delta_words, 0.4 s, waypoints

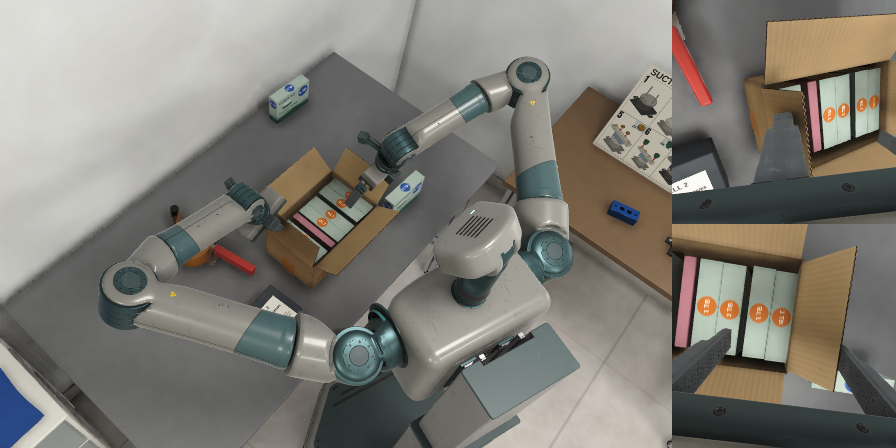R 199 1385 949, -19 96 18, 65 -2 76, 128. L -36 1378 811, 27 91 32, 59 -41 69, 0. Base. Camera 1574, 7 86 51, 100 -8 0

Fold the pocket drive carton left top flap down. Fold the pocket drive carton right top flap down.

R left 57 down 1 near 66 tipnear 1 L right 31 down 58 away 36 tipaway 0 open 1 B500500500
